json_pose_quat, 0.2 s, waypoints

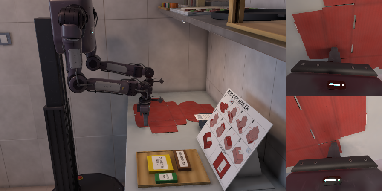R 402 -116 15, 1 0 -100, -12 -99 0, 0. L 443 231 15, 0 -1 -100, -12 -99 1, 0. Base. Camera 347 -1557 680, 3 94 -33, 100 -4 -3
{"right": {"position": [0.402, -0.116, 0.015], "rotation": [0.002, -0.998, 0.062, -0.003], "gripper": 0.000}, "left": {"position": [0.443, 0.231, 0.015], "rotation": [0.004, 0.998, -0.062, 0.001], "gripper": 0.000}, "base": [0.000, 0.000, 0.000]}

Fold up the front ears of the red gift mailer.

{"right": {"position": [0.399, -0.117, 0.024], "rotation": [-0.001, -0.998, 0.059, 0.003]}, "left": {"position": [0.442, 0.232, 0.024], "rotation": [0.001, 0.998, -0.060, 0.001]}}
